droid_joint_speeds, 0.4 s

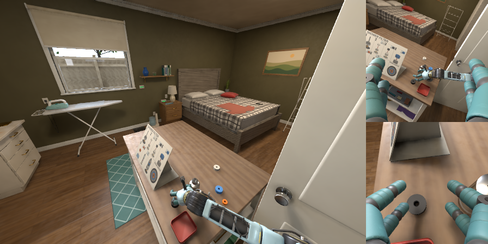R joints 7 37 -32 109 3 -55 135, 543 -212 895, 75 2 -66, 2 -100 0, 56, tips 19 -36 131, 19 36 131, -19 36 131, -19 -36 131. L joints 40 48 17 128 -69 85 -76, 379 183 1381, 41 -87 -27, -83 -48 28, 112, tips 19 66 131, 19 -66 131, -19 -66 131, -19 66 131. Torso joints 783. Base. Camera 136 -39 1517, 82 -39 -42, -43 -90 0

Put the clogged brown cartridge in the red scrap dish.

[-0.28, 0.42, 0.48, 0.63, 0.29, -0.50, 0.18, 0.50, 0.000, 0.000, 0.000, 0.000, 0.000, 0.000, 0.000, 0.000, 0.000, 0.000, 0.000, 0.000, 0.00, 0.00, 0.00, 0.00, 0.00, 0.00, 0.00, 0.00, 0.000, 0.000, 0.000, 0.000, 0.000, 0.000, 0.000, 0.000, 0.000, 0.000, 0.000, 0.000, 0.000, 0.000, 0.000, 0.000]
